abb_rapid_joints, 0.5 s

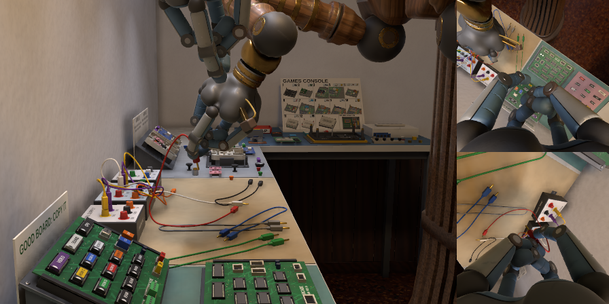R joints -2 108 -105 110 79 -97 139, 577 116 191, 50 -29 -81, 71 -39 58, 0, tips 0 20 148, 14 0 176, 0 -24 107, -12 0 176. L joints 74 108 -79 104 132 -97 22, 542 365 366, -23 -29 -93, -95 25 15, 0, tips 0 -20 148, 20 0 179, 0 24 107, -20 0 179. Torso joints 301. Base. Camera 581 1174 383, -6 -98 -18, -100 6 0
T_ROB_R: MoveAbsJ [-1.5,108.2,-105.4,110.5,79.0,-96.8,139.3], vmax, fine, tool0;
T_ROB_R: g_MoveTo 0.0;
T_ROB_R: Set_thumb [0.0,20.1,147.9];
T_ROB_R: Set_index [14.5,0.1,176.1];
T_ROB_R: Set_middle [0.0,-24.3,107.1];
T_ROB_R: Set_ring [-11.9,-0.4,175.5];
T_ROB_L: MoveAbsJ [73.9,108.4,-78.9,104.2,132.1,-97.0,22.2], vmax, fine, tool0;
T_ROB_L: g_MoveTo 0.0;
T_ROB_L: Set_thumb [0.0,-20.1,148.0];
T_ROB_L: Set_index [19.5,-0.4,179.0];
T_ROB_L: Set_middle [0.0,23.9,107.4];
T_ROB_L: Set_ring [-19.8,0.0,178.9];
Set_torso [300.6];
Set_base [0.0,0.0,0.0];

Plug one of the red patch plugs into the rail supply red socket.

T_ROB_R: MoveAbsJ [-4.7,106.7,-113.9,97.9,67.8,-93.0,130.6], vmax, fine, tool0;
T_ROB_R: Set_thumb [0.0,25.8,141.0];
T_ROB_R: Set_index [3.6,0.4,169.2];
T_ROB_R: Set_middle [0.0,-25.6,113.0];
T_ROB_R: Set_ring [-1.1,-0.1,168.8];
T_ROB_L: MoveAbsJ [73.9,108.4,-78.9,104.3,132.2,-97.0,22.2], vmax, fine, tool0;
T_ROB_L: Set_thumb [0.0,-26.1,143.2];
T_ROB_L: Set_index [20.3,-0.3,179.1];
T_ROB_L: Set_middle [0.0,25.6,112.9];
T_ROB_L: Set_ring [-19.9,-0.3,178.2];
